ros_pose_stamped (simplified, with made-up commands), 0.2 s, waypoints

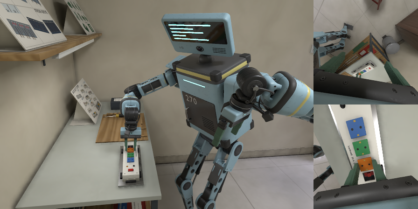R 459 -128 63, 6 2 -100, 91 -41 4, 36. L 340 401 363, 5 -25 -97, 98 18 0, 110. Base. Camera 881 819 715, -49 -79 -35, -85 52 2
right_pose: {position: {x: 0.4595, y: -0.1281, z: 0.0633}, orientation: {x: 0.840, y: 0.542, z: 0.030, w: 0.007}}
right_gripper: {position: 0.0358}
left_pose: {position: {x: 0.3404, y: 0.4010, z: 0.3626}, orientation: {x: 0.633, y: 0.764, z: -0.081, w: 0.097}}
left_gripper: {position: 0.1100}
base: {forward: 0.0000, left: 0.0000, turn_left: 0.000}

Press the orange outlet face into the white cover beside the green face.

right_pose: {position: {x: 0.4620, y: -0.1267, z: 0.0614}, orientation: {x: 0.840, y: 0.542, z: 0.004, w: 0.000}}
right_gripper: {position: 0.0258}
left_pose: {position: {x: 0.3408, y: 0.4011, z: 0.3626}, orientation: {x: 0.633, y: 0.764, z: -0.081, w: 0.097}}
base: {forward: 0.0000, left: 0.0001, turn_left: 0.000}
